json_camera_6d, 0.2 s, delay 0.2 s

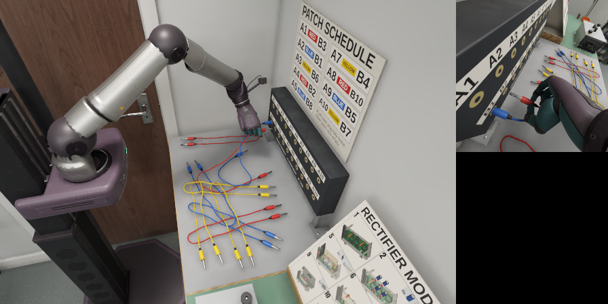R 124 -78 1127, 33 51 79, 22 77 -60, 1, tips 19 35 107, 18 57 108, 7 45 62, -10 42 56, -22 42 51. Base. Camera 836, -1 -73 -69
{"arm": {"position": [0.124, -0.078, 1.127], "rotation": [0.917, -0.373, -0.143, 0.221, 0.772, -0.596], "gripper": 0.001, "thumb": [0.019, 0.035, 0.107], "index": [0.018, 0.057, 0.108], "middle": [0.007, 0.045, 0.062], "ring": [-0.010, 0.042, 0.056], "little": [-0.022, 0.042, 0.051]}, "base": [0.000, 0.000, 0.000]}

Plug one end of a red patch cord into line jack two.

{"arm": {"position": [0.136, -0.080, 1.126], "rotation": [0.935, -0.346, -0.077, 0.238, 0.775, -0.585], "gripper": 0.000, "thumb": [0.020, 0.051, 0.097], "index": [0.022, 0.040, 0.097], "middle": [0.007, 0.045, 0.062], "ring": [-0.011, 0.042, 0.056], "little": [-0.022, 0.042, 0.051]}, "base": [0.000, 0.000, 0.000]}
